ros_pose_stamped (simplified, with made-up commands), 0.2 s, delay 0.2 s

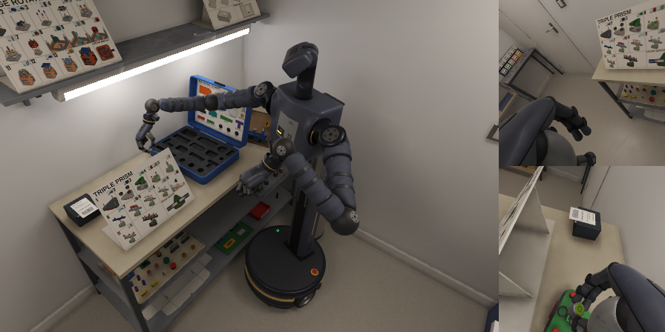R 604 -475 217, -18 23 -96, 98 -3 -19, 11, tips 16 34 123, 24 60 124, 6 59 125, -10 43 56, -22 42 51. L 437 202 388, 0 0 -100, -94 34 0, 21, tips 15 -29 125, 24 -65 125, 7 -65 125, -10 -41 66, -21 -39 60. Base. Camera 899 877 1192, -43 -64 -64, -84 54 2
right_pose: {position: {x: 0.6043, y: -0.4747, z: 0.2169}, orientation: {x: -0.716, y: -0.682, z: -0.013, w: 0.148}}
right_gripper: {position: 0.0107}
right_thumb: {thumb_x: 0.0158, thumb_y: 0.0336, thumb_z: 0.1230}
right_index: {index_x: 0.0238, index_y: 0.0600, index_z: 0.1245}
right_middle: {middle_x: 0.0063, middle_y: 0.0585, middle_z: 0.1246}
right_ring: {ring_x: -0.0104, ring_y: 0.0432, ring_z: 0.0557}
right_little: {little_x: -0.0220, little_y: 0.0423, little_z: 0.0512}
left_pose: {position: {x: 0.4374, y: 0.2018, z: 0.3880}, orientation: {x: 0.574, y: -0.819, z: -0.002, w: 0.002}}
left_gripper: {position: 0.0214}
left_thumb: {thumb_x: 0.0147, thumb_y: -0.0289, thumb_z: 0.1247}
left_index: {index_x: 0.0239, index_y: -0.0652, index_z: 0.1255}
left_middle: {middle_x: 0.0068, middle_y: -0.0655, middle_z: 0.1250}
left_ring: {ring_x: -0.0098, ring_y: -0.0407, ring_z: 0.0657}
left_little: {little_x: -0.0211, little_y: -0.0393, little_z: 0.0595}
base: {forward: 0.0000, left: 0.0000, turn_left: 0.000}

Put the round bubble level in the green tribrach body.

right_pose: {position: {x: 0.6164, y: -0.4751, z: 0.1333}, orientation: {x: -0.682, y: -0.722, z: -0.066, w: 0.097}}
right_gripper: {position: 0.0000}
right_thumb: {thumb_x: 0.0166, thumb_y: 0.0591, thumb_z: 0.1121}
right_index: {index_x: 0.0211, index_y: 0.0458, index_z: 0.1186}
right_middle: {middle_x: 0.0058, middle_y: 0.0479, middle_z: 0.1196}
right_ring: {ring_x: -0.0107, ring_y: 0.0435, ring_z: 0.0554}
right_little: {little_x: -0.0216, little_y: 0.0423, little_z: 0.0512}
left_pose: {position: {x: 0.4377, y: 0.2019, z: 0.3878}, orientation: {x: 0.574, y: -0.819, z: -0.002, w: 0.002}}
left_gripper: {position: 0.0215}
left_thumb: {thumb_x: 0.0146, thumb_y: -0.0284, thumb_z: 0.1249}
left_index: {index_x: 0.0241, index_y: -0.0656, index_z: 0.1258}
left_middle: {middle_x: 0.0068, middle_y: -0.0653, middle_z: 0.1249}
left_little: {little_x: -0.0217, little_y: -0.0394, little_z: 0.0590}
